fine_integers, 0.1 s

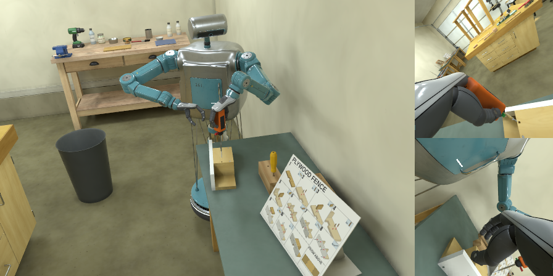R 356 31 183, 25 52 -82, -36 83 43, 40, tips 15 20 125, 21 74 125, 4 75 125. L 592 248 306, 0 -5 -100, -76 65 -3, 34, tips 27 -22 124, 19 -72 125, 4 -69 124. Base. Camera 2014 795 1055, -81 -35 -47, -36 93 -8
35602,3119,18292,-4077,26769,7177,3981,1530,1965,12454,2091,7433,12517,394,7457,12505,59196,24837,30649,12969,-28401,657,3433,2730,-2164,12417,1939,-7248,12541,410,-6947,12426,0,0,0

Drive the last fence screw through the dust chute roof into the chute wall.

35562,3140,18303,-4077,26768,7176,3988,1501,1994,12413,2120,7452,12478,397,7394,12509,59185,24828,29949,12935,-28322,688,1961,2746,-4433,11823,1960,-5636,12149,431,-6430,12252,15,-11,-1
